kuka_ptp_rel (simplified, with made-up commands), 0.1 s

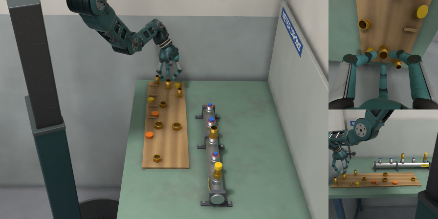R joints -44 34 52 -40 -87 -88, 475 282 899, 0 0 -100, -70 71 0, 37, tips 0 -27 152, 23 13 153, -23 13 152. Torso joints 811. Base. Camera -158 -1288 1960, 29 75 -60, 93 -36 0

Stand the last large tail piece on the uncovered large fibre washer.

PTP_REL {A1 -0.01, A2 0.25, A3 -1.15, A4 -0.04, A5 0.68, A6 0.58}
GRIP(37.0)
